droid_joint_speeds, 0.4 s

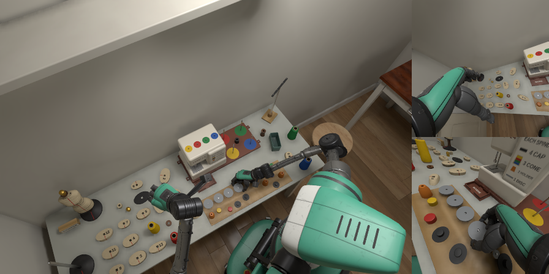R joints 37 65 -77 112 21 -24 77, 393 -151 21, -6 41 -91, 99 14 0, 32, tips 15 13 124, 15 76 125, 6 44 74, -10 40 66, -21 39 60. L joints 110 43 -50 94 75 -115 43, 463 206 617, 0 0 -100, -100 0 0, 96, tips 15 12 123, 21 -106 124, 4 -106 125, -13 -107 122, -28 -104 102. Torso joints 299. Base. Camera 195 312 1507, 32 -36 -88, -79 -62 -4

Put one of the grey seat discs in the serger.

[0.10, 0.08, -0.01, 0.10, 0.16, -0.06, -0.08, 0.84, 0.000, 0.016, -0.001, -0.001, -0.012, -0.001, 0.000, 0.000, -0.011, 0.000, 0.000, -0.010, 0.001, 0.000, -0.008, 0.00, 0.00, 0.00, 0.00, 0.00, 0.00, 0.00, 0.00, 0.000, 0.000, 0.000, 0.000, 0.000, 0.000, 0.000, 0.000, 0.000, 0.000, 0.000, 0.000, 0.000, 0.000, 0.000, 0.000, 0.000, 0.000, 0.000]
